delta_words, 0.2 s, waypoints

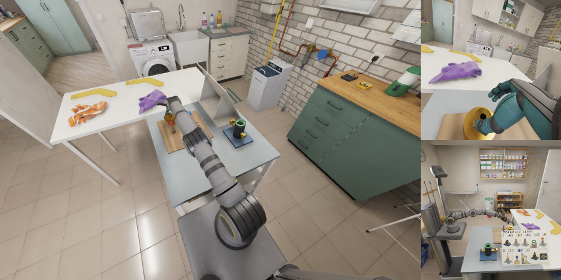R -267 576 727, -48 87 13, 14 -7 99, 50, tips 13 9 104, 18 72 105, 4 73 105. Base. Head -26 50. Camera 695, 0 77 64, 100 0 0

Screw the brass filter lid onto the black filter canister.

R left 2 down 9 away 2 tipaway 0 open 1t500498500i500499500m500498500 B500500500 E500500
